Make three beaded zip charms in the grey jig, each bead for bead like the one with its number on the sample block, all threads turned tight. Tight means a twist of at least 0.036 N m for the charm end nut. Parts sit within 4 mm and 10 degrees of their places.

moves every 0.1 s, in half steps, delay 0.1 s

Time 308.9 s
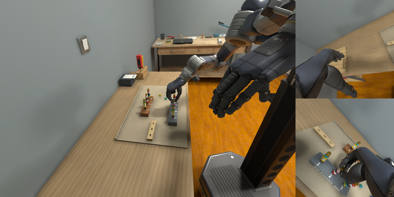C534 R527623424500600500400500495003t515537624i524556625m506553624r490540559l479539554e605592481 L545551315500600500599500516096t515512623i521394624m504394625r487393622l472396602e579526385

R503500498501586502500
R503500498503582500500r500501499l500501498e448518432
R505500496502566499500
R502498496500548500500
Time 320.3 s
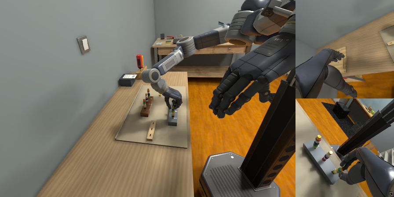C534 R522622407499600500598501519014t515532625i524561626m507560626r490541566l479540559e547554452 L545551314500600500599500516096t515512623i521394624m504394625r487393622l472396602e579526385

R502500503500554500500t500506500i500494500m500494500
R502500503500588500500t500503500m500494500e520520552
R502500503500604500500t501504498m500498498
R504500502500608500500t502509497i499496498m499497498r500500498l500500498e547534582
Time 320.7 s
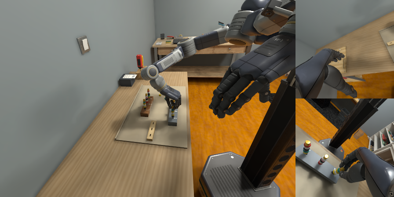C534 R522621408499600501598501478005t514535625i524556626m507554627r490541566l479540559e549557457 L545551314500600500599500516096t515512623i521394624m504394625r487393622l472396602e579526385

R503498500498610501500t502513495i498494497m499496497r500500497
R503498500498610501500l501500497e571540584
R506498501498610501500t502512496i498492497m500495497r500500497
R506498501499608498500m500495498r500500497l501500498e584536565
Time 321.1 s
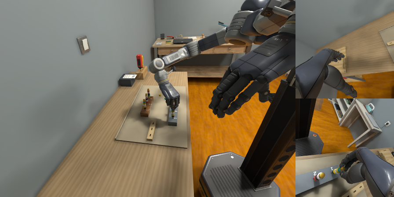C534 R522622408499600501549501413003t514537624i524557626m506554625r490541563l479540557e562565476 L545551315500600500599500516096t515512623i521394624m504394625r487393622l472396602e579526385

R504498499499606498500l500500498
R505498496500600500500r500500497l500500498
R505498496500596500500
R505498496500592500500r500501497l500501498
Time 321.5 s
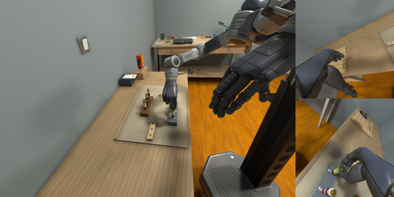C534 R523622409500600501473501404003t514537624i524557626m506553625r490540560l479540554e580573488 L545551315500600500599500516096t515512623i521394624m504394625r487393622l472396602e579526385

R505498496500590500500
R503500498500594500500
R500500497500602500500t503511497r500501498l500501498
R500498497500606500500
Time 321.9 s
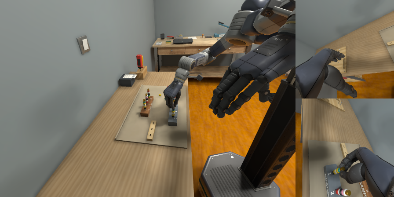C534 R524622408500600500422500437003t514537624i524557626m506553625r490541557l479541553e590582486 L545551315500600500599500516096t515512623i521394624m504394625r487393622l472396602e579526385

R503498498503608500500e490560408
R503500498502610499500
R502502499502612499500e449522406
R502504499503606498500
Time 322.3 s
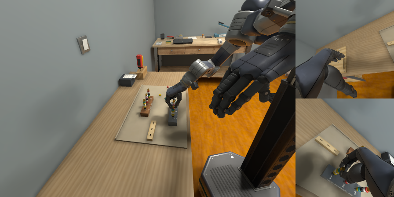C534 R523621407500600498403500524003t515537624i524556626m506553625r490542556l478541551e591595467 L545551314500600500599500516096t515512623i521394624m504394625r487393622l472396602e579526385

R503502498503594498500m500497498r499501500
R503500498502568499500t501505499i499496499m500498500r500501500
R504500499503538500500t500499500i500501500m500501500r500499500
R503500500502516499500t500498500i500502500m500502500r500499500
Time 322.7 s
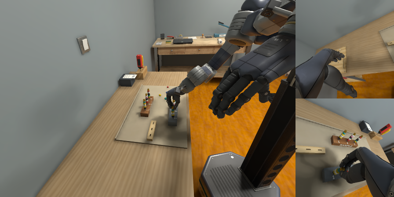C534 R523621407499600500434500575004t515536625i524557626m506553625r490543556l478542551e580596451 L545551314500600500599500516096t515512623i521394624m504394625r487393622l472396602e579526385

Rt500497500i500503500m500503500
R503498500500500500500t500497500i500503500m500504500
Rt500496500i500504500m500507500r500499502l500499502
Rt500498500m500506500r500499506l500499503
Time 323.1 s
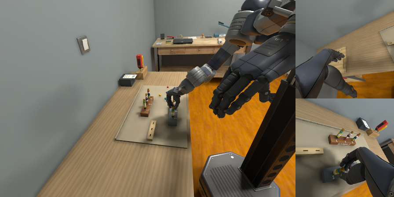C534 R523621407499600500437500578011t515533625i524560626m506557625r490541556l478541551e579595450 L545551314500600500599500516096t515512623i521394624m504394625r487393622l472396602e579526385

Rl501497504
R502500499500496500500m500502500l501499505
R503502498502484499500r500500502
R503502498503464498500r500500502l500500503
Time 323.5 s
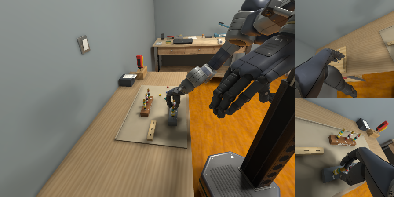C534 R523622407500600500435500576017t515531625i524563626m506562625r490540562l479539556e579595450 L545551314500600500599500516096t515512623i521394624m504394625r487393622l472396602e579526385

R503500500502434499500r500500502
R504500502500408500500r500500502l500500502e557510568
R504498502499398498500r500500502
R503498500499398498500r500500502e549488578
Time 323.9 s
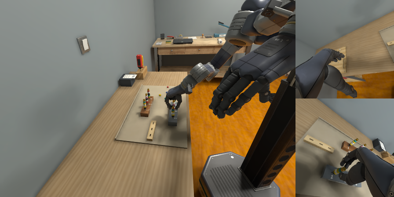C534 R524622407501600502405500530017t515531625i524563626m506563625r490540564l479539559e587597459 L545551314500600500599500516096t515512623i521394624m504394625r487393622l472396602e579526385

R501498502498398501500
R501498502500396500500e509452587
R501498502499396498500
R501500502498398497500
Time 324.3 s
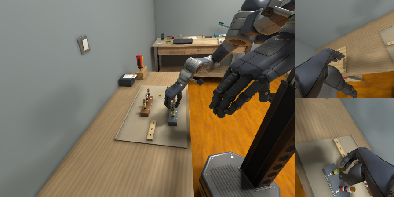C534 R524622407500600502412501453017t515531625i524563626m506563625r490540566l479539559e594591477 L545551314500600500599500516096t515512623i521394624m504394625r487393622l472396602e579526385

R498498501499400498500
R498496501499402498500
R497496500499400498500
R498496497497398500500
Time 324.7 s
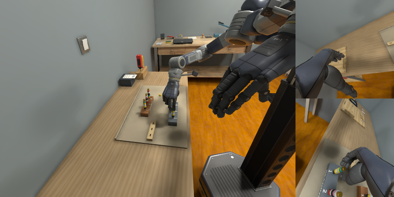C534 R523622409501600503468503405017t515531625i524563626m506563625r490540566l479539559e584576488 L545551315500600500599500516096t515512623i521394624m504394625r487393622l472396602e579526385

R499496496497396500500
R499496496499396498500
R499496496499396498500e415460433
R500498497499396498500
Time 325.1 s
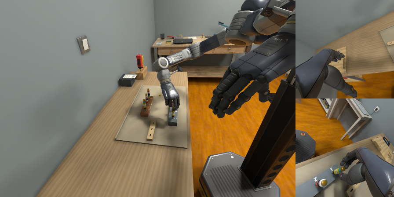C534 R523622408501600502545501411017t515531625i524563626m506563625r490540566l479539559e568569480 L545551315500600500599500516096t515512623i521394624m504394625r487393622l472396602e579526385

R500498497500398500500
R502498496500398500500e439460416
R502500496500396500500
R502498496500398500500t500505500i500494500m500496500
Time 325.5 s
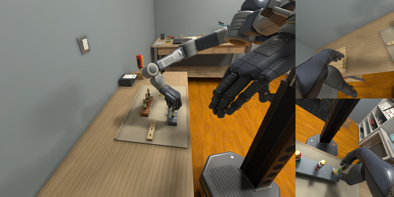C534 R522622408500600501595500469017t515531625i524563626m506563625r490540566l479539559e553560463 L545551314500600500599500516096t515512623i521394624m504394625r487393622l472396602e579526385

R503498498500410500500t500506500i500493500m500495500e473472436
R503500498500430500500i499493499m500495500
R503498500500482500500t500505500i499492499m500495500
R503500500500536500500t500500499i499497499m500495500
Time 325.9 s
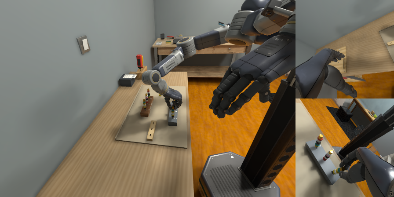C534 R523622407500600501596500527008t515535625i524557626m506558625r490540566l479539559e547555450 L545551314500600500599500516096t515512623i521394624m504394625r487393622l472396602e579526385

R502500503500576500500m500495500e516518543
R502500503501600502500t501504499i499496499m500499500
R502498503501608502500t502510498i499495499m500499499r500500499e542532581
R504498502498610501500t502514497i499493498m500498498r500500497l500500497
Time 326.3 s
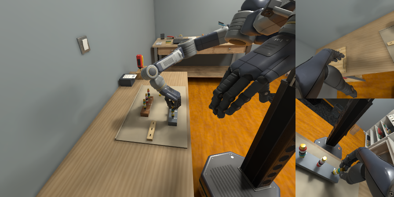C534 R523622408500600502594500467006t514534625i524556626m506554626r490540566l479539559e551559459 L545551314500600500599500516096t515512623i521394624m504394625r487393622l472396602e579526385

R503498500498610501500t502515496i499492497m500495497l501500497e567540585
R503498500501608502500r500500497
R506498501501608502500i498492497m499494497r500500497l501501498e581538570
R504498499501608502500t504512496l501500498
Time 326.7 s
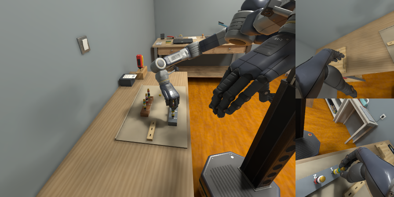C534 R523622408500600502539502408003t513537625i525555626m507555625r490540563l479539557e565567478 L545551315500600500599500516096t515512623i521394624m504394625r487393622l472396602e579526385

R504498499501602502500r500500497l500500498
R505498496500598500500r500500497l500500498e564524530
R505498496498594501500
R505500496501592502500r500501497l500501498
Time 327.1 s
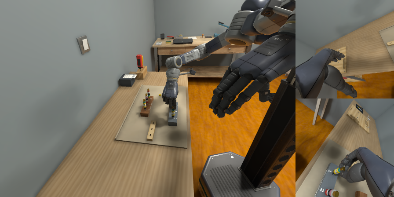C534 R523622408501600502471502404002t513537624i525555626m506554625r490540560l479540554e581574488 L545551315500600500599500516096t515512623i521394624m504394625r487393622l472396602e579526385

R505500496501592502500
R502498496501598502500
R500498497501604502500t505512496i497491497m500496498r499501499l500501499
R502498499501608502500
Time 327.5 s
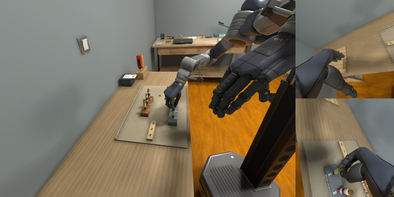C534 R524622408501600501416501446001t513538624i525555626m506553625r491541557l479541552e591585484 L545551315500600500599500516096t515512623i521394624m504394625r487393622l472396602e579526385

R502500499503610500500
R502502499503610500500r500502499e456528406
R504504499503608500500
R504502499504600499500e438496421
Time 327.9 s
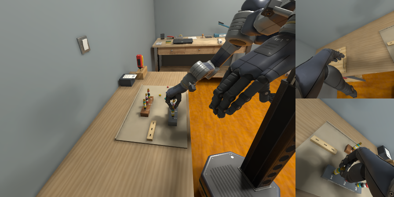C534 R523622407500600500406500535001t514538624i525556626m506553624r490543556l478542551e589596464 L545551314500600500599500516096t515512623i521394624m504394625r487393622l472396602e579526385

R503500498503582498500t503507498i498494498m500498499
R502498499502550499500t501502500i500498500m500499500r500499500e475498452
R504500499502522499500t500499500i500501500m500501500
Rt500498500i500502500m500503500e502504486
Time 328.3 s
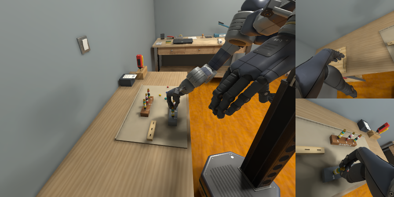C534 R523622407500600501436500576003t514537625i525557627m506554625r490543556l478542551e579596450 L545551314500600500599500516096t515512623i521394624m504394625r487393622l472396602e579526385

Rt500497499i500504499m500504499
R500500500500500500500t500495499i500506499m500506500r500500501l500500501
Rt501495500i499507499m500507501r500499504
Rt501497500i499504499m500505501l501498505
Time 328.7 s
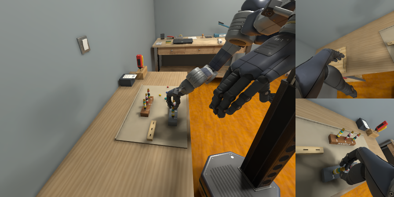C534 R523622407500600501437499578012t514533624i525561626m506559624r490542557l478542552e580596448 L545551314500600500599500516096t515512623i521394624m504394625r487393622l472396602e579526385

Ri499500500r500498507l500499503
R504498499498488501500r500499505l501497504
R503496500498474501500r500499504l501498503
R502498503498446501500r500500502l501499503
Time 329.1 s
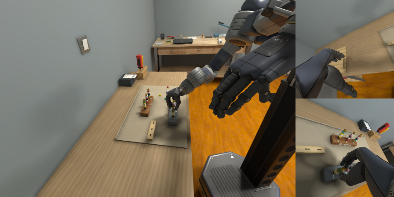C534 R523622407500600501432500573017t515531624i524563626m506563625r490540564l479539556e581597449 L545551314500600500599500516096t515512623i521394624m504394625r487393622l472396602e579526385

R502500503498416501500r500500502e558514556
R504498502500402500500
R504498502500398500500l500500501e562500561
R503498500498398501500
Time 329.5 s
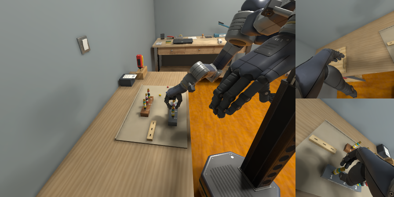C534 R523622407500600500404500528017t515531624i524563626m506563625r490540566l479539558e592600459 L545551314500600500599500516096t515512623i521394624m504394625r487393622l472396602e579526385

R501498502498398501500e518468579
R500498500500396500500
R501500502500396500500
R500500503500398500500
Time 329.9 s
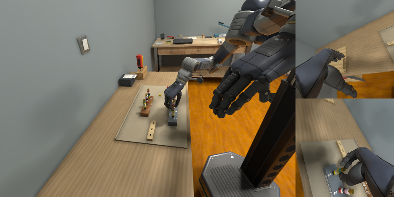C534 R524622407500600501418500443017t515531624i524563626m506563625r490540566l479538559e596593476 L545551314500600500599500516096t515512623i521394624m504394625r487393622l472396602e579526385

R500498503500398500500
R500496500499398498500
R499496498499396498500
R498496497497396500500
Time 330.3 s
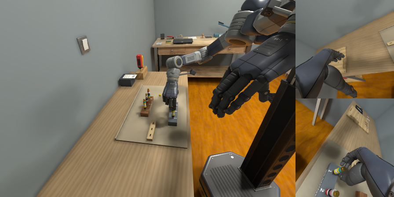C534 R523622408500600501471501404017t515531624i524563626m506563625r490540566l479538559e584579486 L545551315500600500599500516096t515512623i521394624m504394625r487393622l472396602e579526385

R498496497498396501500
R499498496500396500500
R502498496500398500500e416452435
R502498496498398501500
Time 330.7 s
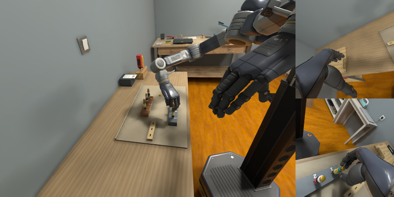C534 R523622408500600500557500418017t515531624i524563626m506563625r490540566l479538559e566570476 L545551315500600500599500516096t515512623i521394624m504394625r487393622l472396602e579526385

R502498496498398501500
R502498496501398502500e442458416
R502498496501398502500i500497499m500499500
R502498499500406500500t500504500i500494499m500495500
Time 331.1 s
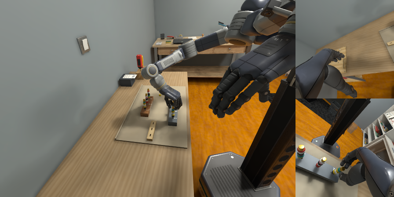C534 R522622408500600500596500472017t515531624i524563626m506563625r490540566l479538559e552561460 L545551314500600500599500516096t515512623i521394624m504394625r487393622l472396602e579526385

R503500498500418500500i500494500e477470448
R503500498501464502500m500495500e485470476
R503498500500522500500t500503500i500495500m500495500
R502498503500568500500t500503500m500495500e513512538
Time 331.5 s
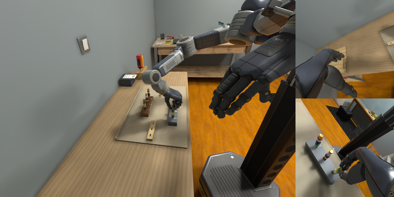C534 R522622407500600500597500523008t515534624i524557626m506557625r490540566l479538559e547554450 L545551314500600500599500516096t515512623i521394624m504394625r487393622l472396602e579526385

R502500503500594500500t501499500i500499500m500495500
R502500503500606500500t501503499i499498499m500499499e539532578
R502498503500608500500t502508498i499496499m500498498r500500498l500501499
R503498500500608500500t502512497i498494498m500497498r500500497l501500497
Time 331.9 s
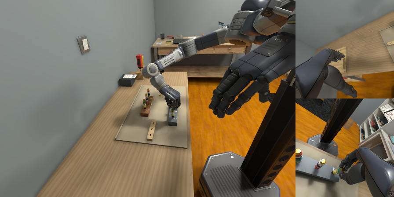C534 R522622408500600501588500453006t515534624i524555626m506554625r490540566l479538559e552559463 L545551314500600500599500516096t515512623i521394624m504394625r487393622l472396602e579526385

R504498499498610501500t502512497m500496498
R506498501498610501500i498492497m500495498r500500497l501500497
R506498501500608500500r500500497e583538560
R504498499502604499500r500500497l500500498
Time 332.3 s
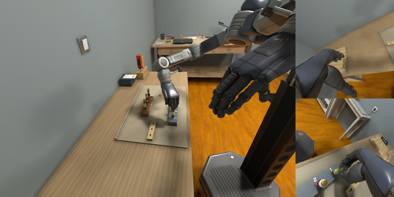C534 R523622408500600500534500406004t515536624i524556626m506554625r490540563l479539556e569570481 L545551315500600500599500516096t515512623i521394624m504394625r487393622l472396602e579526385

R503498498500598500500r500500497l500500498
R505498496500594500500
R505500496500592500500r500501497l500501498
R504500495500592500500
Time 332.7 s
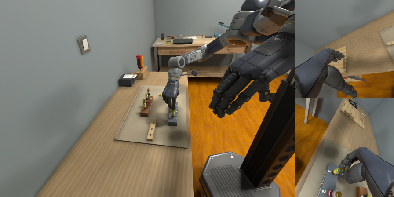C534 R523622408500600501452501412003t515536624i524555626m506554625r491540559l479539553e585576489 L545551315500600500599500516096t515512623i521394624m504394625r487393622l472396602e579526385

R502498496500596500500
R502498499500602500500r499501499l500501499
R502498499500608500500
R502500499502610499500
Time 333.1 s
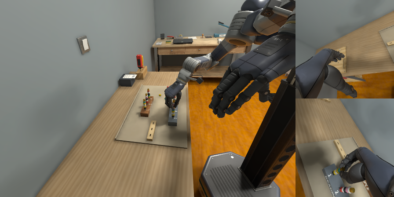C534 R523622408500600499405500468003t515536624i524555626m506554625r490541557l479540552e593589480 L545551315500600500599500516096t515512623i521394624m504394625r487393622l472396602e579526385

R503502498503610498500r500501499l500501499e460530408
R503504498503610498500
R502502499504602499500e435498421
R503502498503588498500t501509497i498494498m500497498r500501499
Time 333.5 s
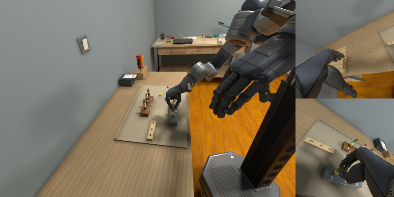C534 R523622407500600499412500548003t515536624i524555626m506554625r490542556l478541551e587597460 L545551314500600500599500516096t515512623i521394624m504394625r487393622l472396602e579526385

R503500498502560499500t500503499i499498499m500499499r500501500
R506500498502530499500t500499500i500501500m500501500r500499500
R503498500502512499500t500498500i500502500m500502500
R503498500t500497500i500503500m500503500r500499500
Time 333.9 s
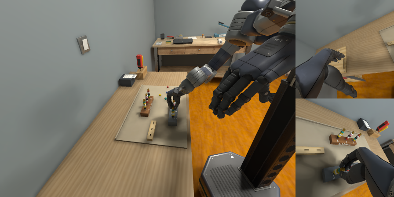C534 R523622407500600500437500577006t514535624i524557626m506555625r490542556l478542551e579596450 L545551314500600500599500516096t515512623i521394624m504394625r487393622l472396602e579526385

Rt500496500i500504500m500504500
Rt501496500i500506499m500507500r500499504l500500503
Rt501499500m500505500l500499503
Ri500502500r500499507l501498506
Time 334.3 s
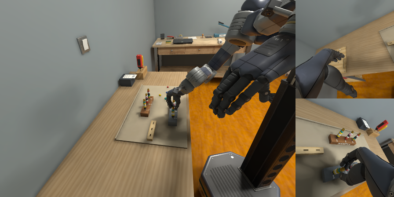C534 R523622407500600500437500578016t514530624i524562625m506561625r490541558l478541552e579596449 L545551314500600500599500516096t515512623i521394624m504394625r487393622l472396602e579526385

R503500500501492502500l500499503
R503500500501478502500r500500504l500500503
R503500500500456500500r500500502l500500502e523504535
R504500502500426500500r500500502
